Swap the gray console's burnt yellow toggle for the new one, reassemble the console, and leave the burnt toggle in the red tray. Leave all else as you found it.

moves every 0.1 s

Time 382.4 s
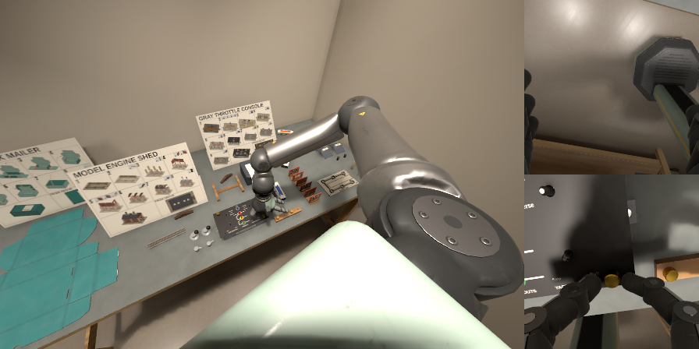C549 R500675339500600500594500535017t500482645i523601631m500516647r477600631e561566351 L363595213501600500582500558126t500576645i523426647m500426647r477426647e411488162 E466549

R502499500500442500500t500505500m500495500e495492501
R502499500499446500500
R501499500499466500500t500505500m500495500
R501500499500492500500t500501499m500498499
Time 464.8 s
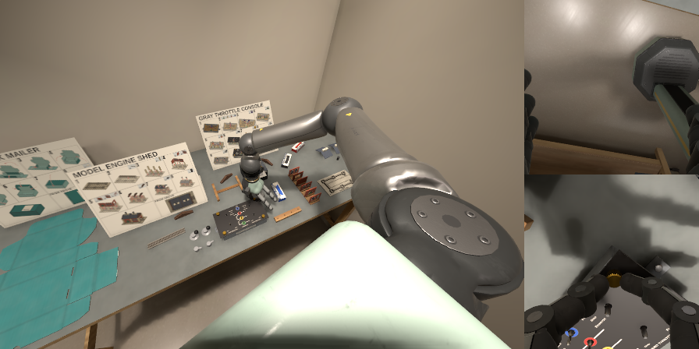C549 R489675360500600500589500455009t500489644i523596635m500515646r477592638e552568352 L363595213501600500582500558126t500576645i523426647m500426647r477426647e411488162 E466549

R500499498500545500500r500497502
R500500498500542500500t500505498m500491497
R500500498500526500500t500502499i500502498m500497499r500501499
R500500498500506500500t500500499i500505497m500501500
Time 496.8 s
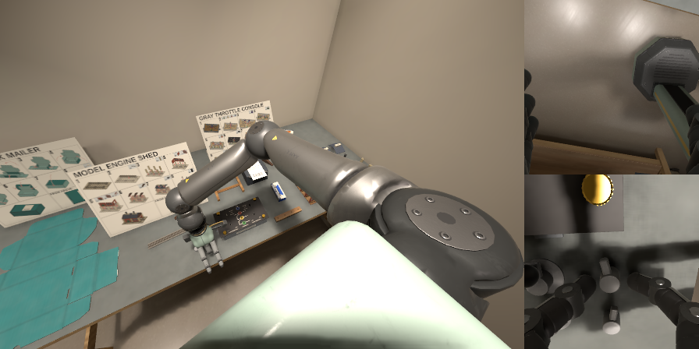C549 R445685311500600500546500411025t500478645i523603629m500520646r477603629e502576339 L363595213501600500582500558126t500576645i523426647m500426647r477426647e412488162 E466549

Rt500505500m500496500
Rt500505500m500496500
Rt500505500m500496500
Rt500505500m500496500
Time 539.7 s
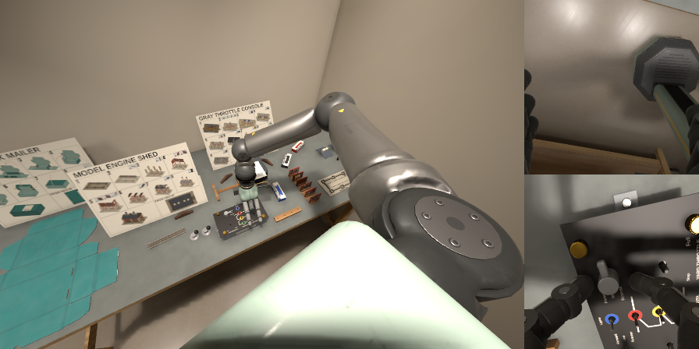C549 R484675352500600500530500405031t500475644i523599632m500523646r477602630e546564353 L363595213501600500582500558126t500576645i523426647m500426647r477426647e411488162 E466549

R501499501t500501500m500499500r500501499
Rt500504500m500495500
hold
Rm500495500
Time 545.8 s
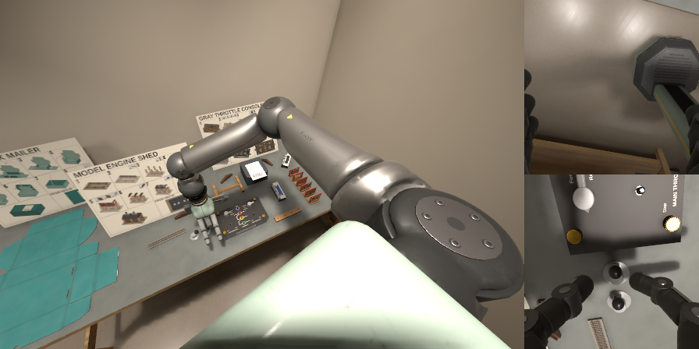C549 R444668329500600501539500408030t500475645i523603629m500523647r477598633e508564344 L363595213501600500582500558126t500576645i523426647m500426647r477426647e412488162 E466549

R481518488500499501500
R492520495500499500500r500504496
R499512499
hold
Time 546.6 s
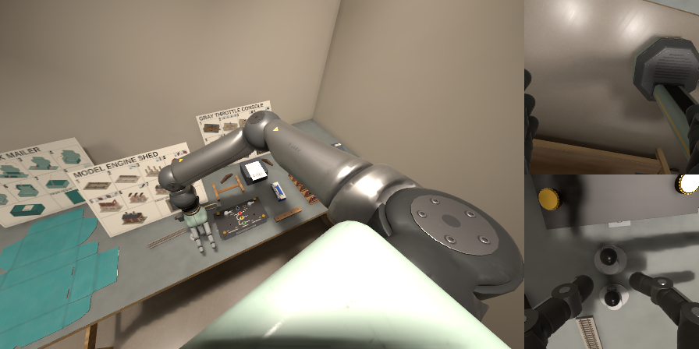C549 R438676326500600500540500408030t500475645i523603629m500523647r477598633e501570339 L363595213501600500582500558126t500576645i523426647m500426647r477426647e412488162 E466549

R501516500
R501519500
R502517499500500501500r500504496
R502509499
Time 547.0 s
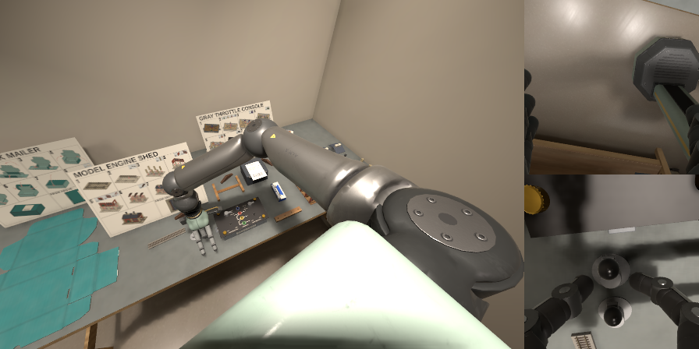C549 R438684325500600500540500408030t500475645i523603629m500523647r477599632e500574338 L363595213501600500582500558126t500576645i523426647m500426647r477426647e412488162 E466549

hold
R501499500
Rt500501500m500498500
Rt500504500m500495500r500504496
hold
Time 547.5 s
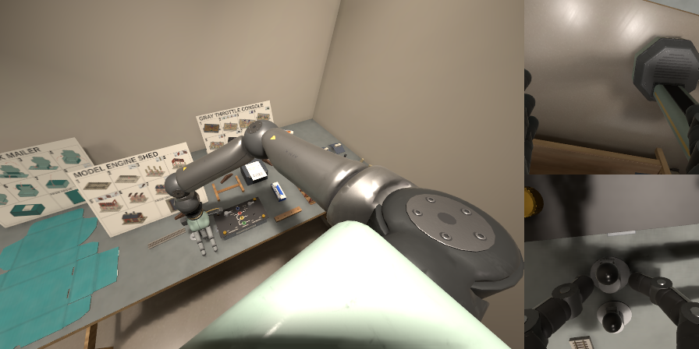C549 R438684325500600500540500408028t500476645i523603629m500522647r477598633e500575338 L363595213501600500582500558126t500576645i523426647m500426647r477426647e412488162 E466549

Rt500504500m500495500
Rt500504500m500495500
Rt500504500m500495500
Rt500504500m500495500
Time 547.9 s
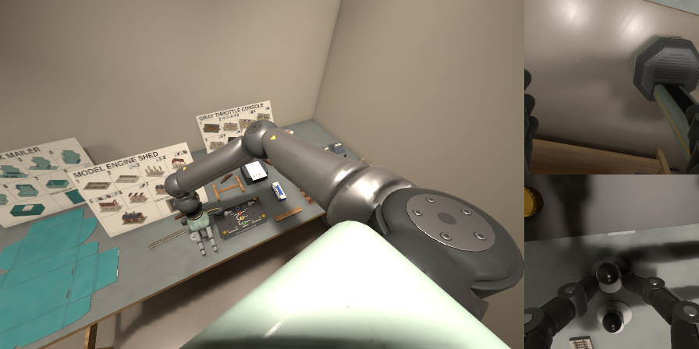C549 R438684325500600500540500408019t500480645i523603629m500517647r477598633e500575338 L363595213501600500582500558126t500576645i523426647m500426647r477426647e412488162 E466549

Rt500501500m500498499
Rt500505498i500498502m500491496r500503497
Rt500509496i500494505m500484493r500499500
Rt500512495m500481491r500497503
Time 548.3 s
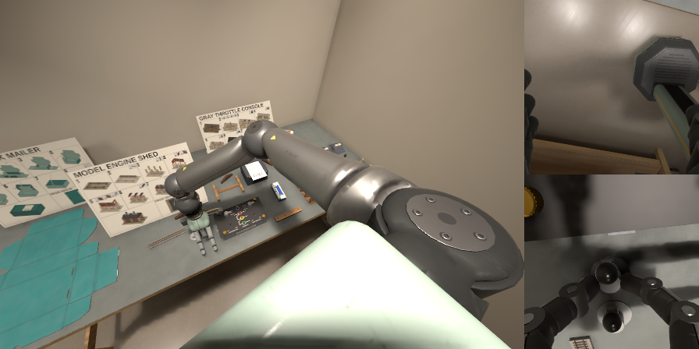C549 R438684325500600500540500408016t500481645i523601631m500514646r477597634e500575338 L363595213501600500582500558126t500576645i523426647m500426647r477426647e412488162 E466549

Ri500494505m500482492r500496503
Rt500512496i500494505m500482492r500496503
Ri500493505r500496503
Ri500493505r500495503
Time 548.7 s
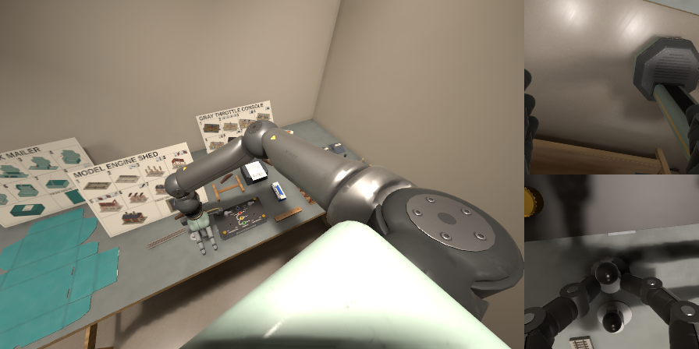C549 R438684325500600500540500408014t500482644i523592638m500514646r477591638e500575338 L363595213501600500582500558126t500576645i523426647m500426647r477426647e412488162 E466549

R501497500i500493504r500497502
R501486500i500493504
R503473500i500494504r500497502
R510464502i500493504r500497502e509476510
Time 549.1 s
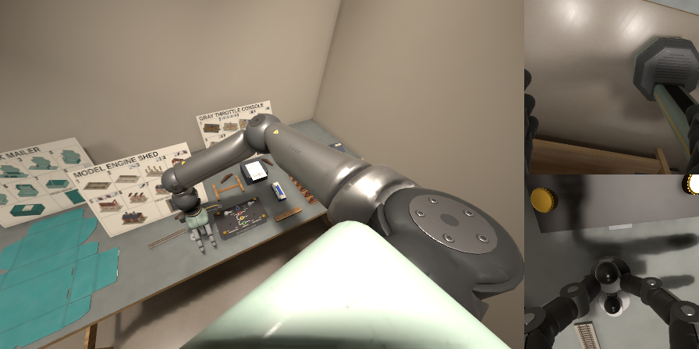C549 R439679325499600500540501408014t500482644i523586642m500514646r477589640e502572339 L363595213501600500582500558126t500576645i523426647m500426647r477426647e412488162 E466549

R518462505
R531474508499500499500i500498501
R544487512498500499500i500499500r500501499
R550495515
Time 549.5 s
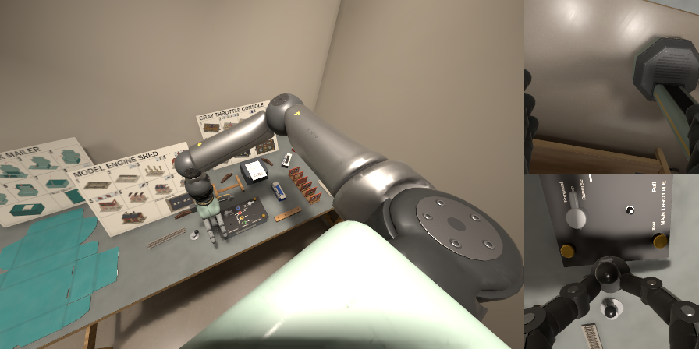C549 R454666330500600500540500408014t500482644i523581644m500514646r477586642e514563347 L363595213501600500582499558126t500576645i523426647m500426647r477426647e412488162 E466549

R551499515
R550500514499501499500i500498501r500498501
R550500514i500497501r500496502e544494508
R549499514499500499500
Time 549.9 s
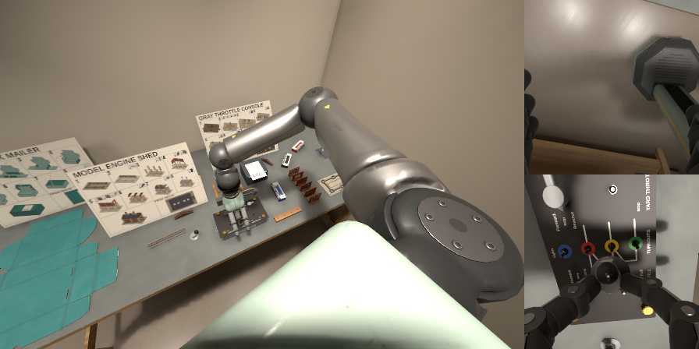C549 R475667337500600499539499408014t500482644i523579645m500514646r477584642e535561352 L363595213501600500582500558126t500576645i523426647m500426647r477426647e412488162 E466549

R548500513
R540503511499500499500m500482493r500497502
R528504508
R515503503
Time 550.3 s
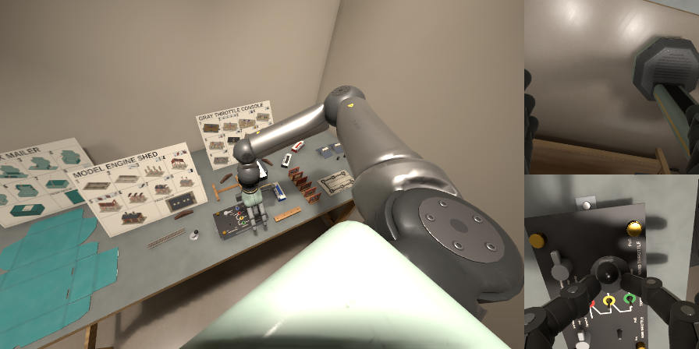C549 R489668341501600498540497408014t500482644i523577645m500514646r477582644e550561353 L363595213501600500582500558126t500576645i523426647m500426647r477426647e411488162 E466549

R505501500m500482492r500500499
hold
hold
R500504499500504500500r500497501
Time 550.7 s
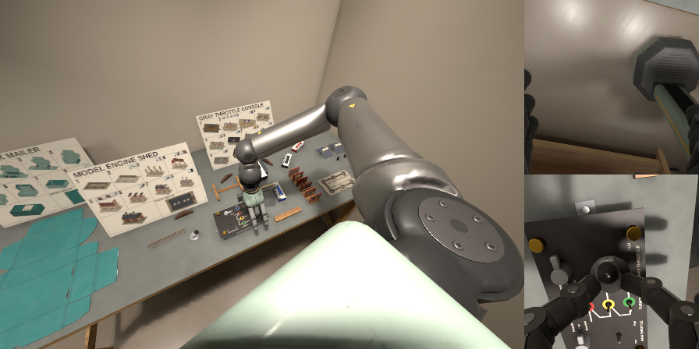C549 R490668341501600498539497408014t500482644i523577645m500514646r477582643e552561353 L363595213501600500582500558126t500576645i523426647m500426647r477426647e412488162 E466549

R499509500500507500500
R499510500500505500500
R500508500500502501500
hold
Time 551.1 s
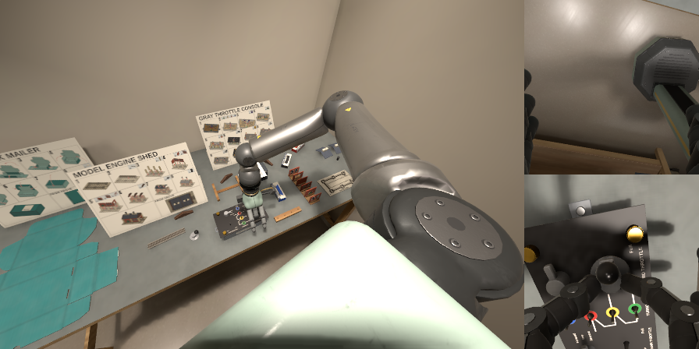C549 R489673341501600497533497406014t500482644i523577645m500514646r477578645e551564352 L363595213501600500582500558126t500576645i523426647m500426647r477426647e411488162 E466549

hold
R501499499500500500500
hold
hold
R500502499501500500500
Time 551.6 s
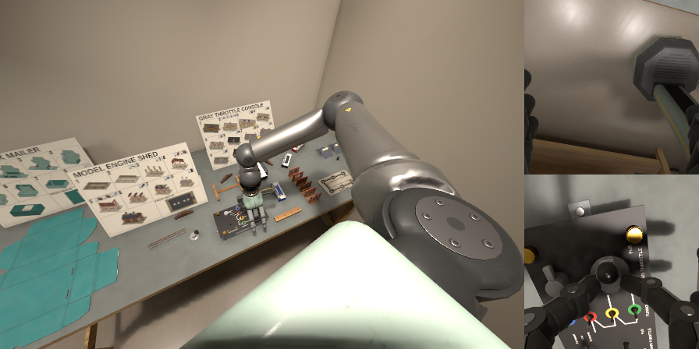C549 R489673341501600497533497406014t500482644i523577645m500514646r477578645e551564352 L363595213501600500582500558126t500576645i523426647m500426647r477426647e411488162 E466549

R501504499502500501500
R501505499502500501500
R501504500
R501503499501500500500
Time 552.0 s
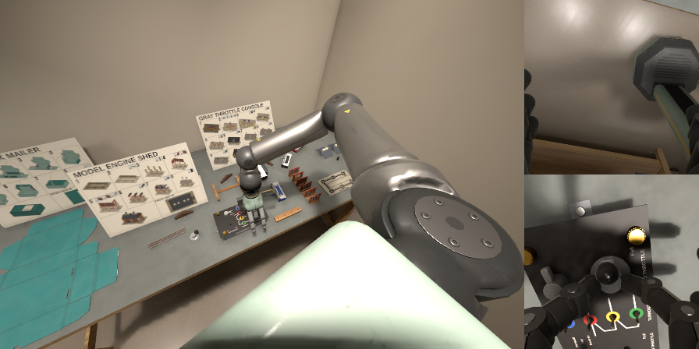C549 R489674341500600499533499406014t500482644i523577645m500514646r477578645e551565353 L363595213501600500582500558126t500576645i523426647m500426647r477426647e411488162 E466549

hold
hold
R501501500
R501499500
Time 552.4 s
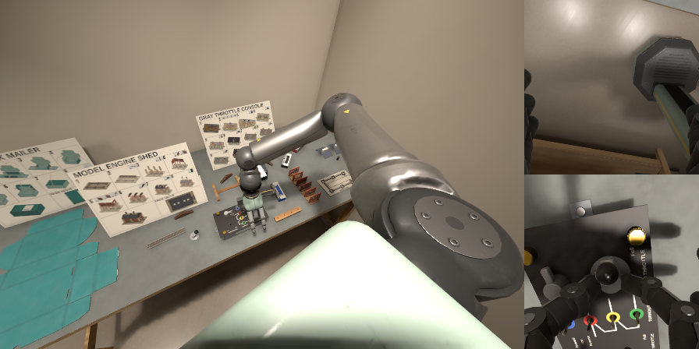C549 R489674341500600500533500406014t500482644i523577645m500514646r477578645e550565353 L363595213501600500582500558126t500576645i523426647m500426647r477426647e411488162 E466549

R501497500
R501496499
hold
hold
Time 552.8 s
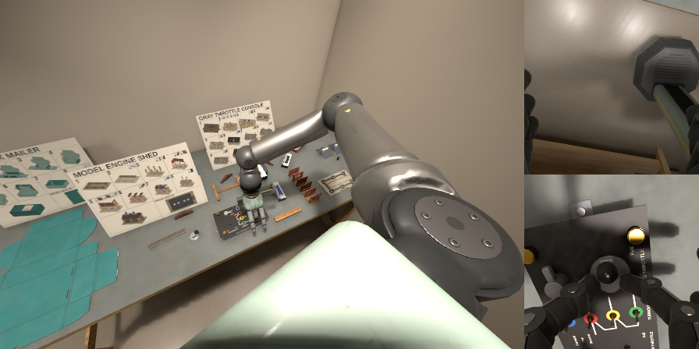C549 R489674341500600500533500406014t500482645i523577645m500514646r477578645e551564352 L363595213501600500582500558126t500576645i523426647m500426647r477426647e411488162 E466549

R501499500
R501500500t500509497m500487495
R501500499t500503499m500495499
R501500499t500499500m500501500
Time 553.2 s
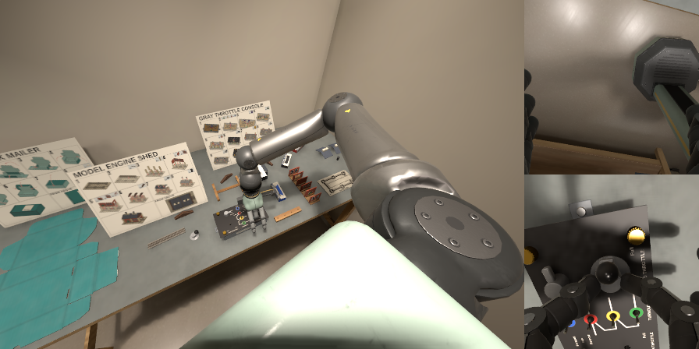C549 R489674341500600500533500406016t500482645i523577645m500515647r477578645e551565352 L363595213501600500582500558126t500576645i523426647m500426647r477426647e411488162 E466549

hold
Rt500499500m500500499
Rt500499500m500500499
Rt500497500m500502500
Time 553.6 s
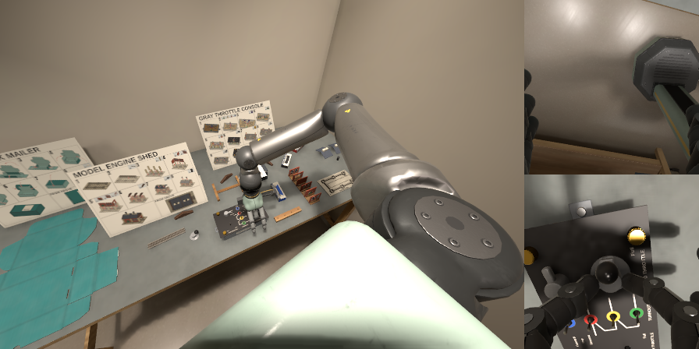C549 R489674341500600500533500406018t500480645i523577645m500516646r477578645e551565352 L363595213501600500582500558126t500576645i523426647m500426647r477426647e411488162 E466549

Rt500493500i500508496m500507500r500508496
Ri500514492r500516491
Rt500496500i500514492r500517490
Rt500499500i500513491r500516490
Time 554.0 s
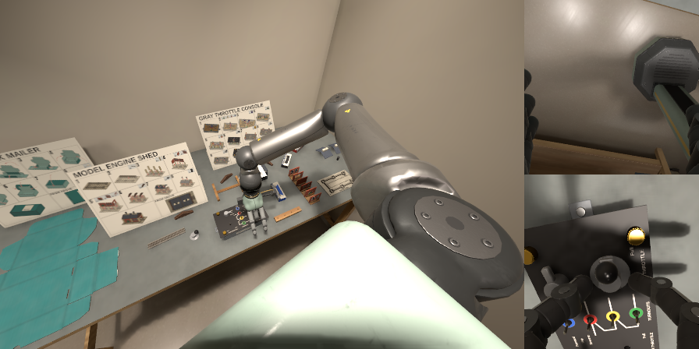C549 R489674341500600500533500406030t500474645i523588639m500522646r477591638e551565352 L363595213501600500582500558126t500576645i523426647m500426647r477426647e411488162 E466549

Rt500501500i500510493r500510492
Ri500508494r500507494
hold
Ri500504497r500503498
Ri500503498
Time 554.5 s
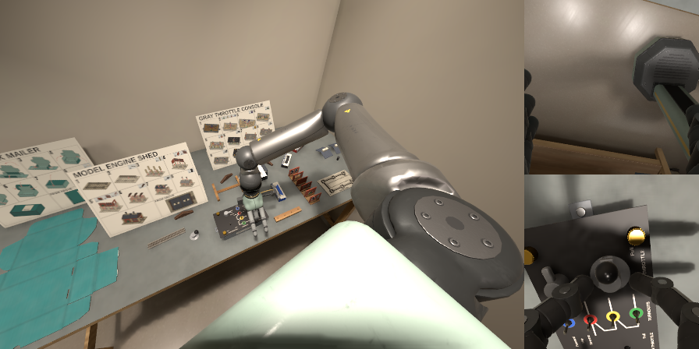C549 R489674341500600500533500406030t500475645i523599632m500523646r477602629e551565352 L363595213501600500582500558126t500576645i523426647m500426647r477426647e411488162 E466549

hold
R500498499i500502499
R499487499e500490501
R495477498
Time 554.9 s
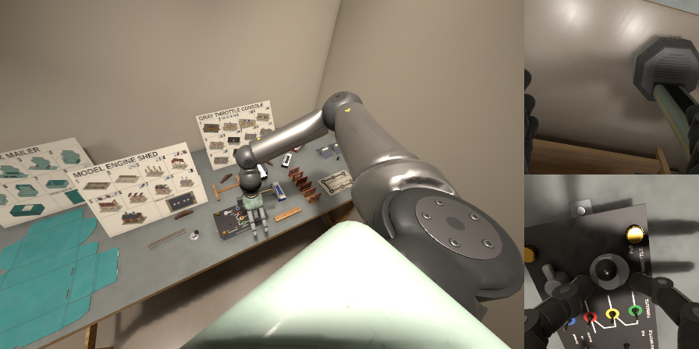C549 R489672341500600500533500406030t500475645i523603629m500523646r477603629e551563352 L363595213501600500582500558126t500576645i523426647m500426647r477426647e411488162 E466549

R479481492500499500500
R462490486500497500500
R454496484500496500500
R452499484500496500500
